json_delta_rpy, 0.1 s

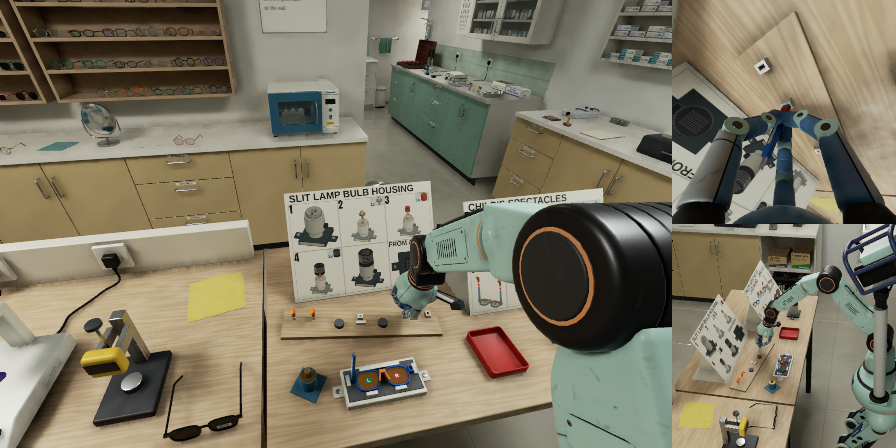R 594 81 60, 33 4 -94, -56 81 -16, 1, tips 0 -10 147, 5 3 146, -7 5 147. Base. Camera 60 217 659, 83 6 -56, 8 -100 0

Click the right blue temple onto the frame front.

{"arm": {"grip": 0.03, "thumb": {"thumb_x": 0.0, "thumb_y": -1.0, "thumb_z": 0.6}, "index": {"index_x": 1.2, "index_y": 0.6, "index_z": 0.9}}}
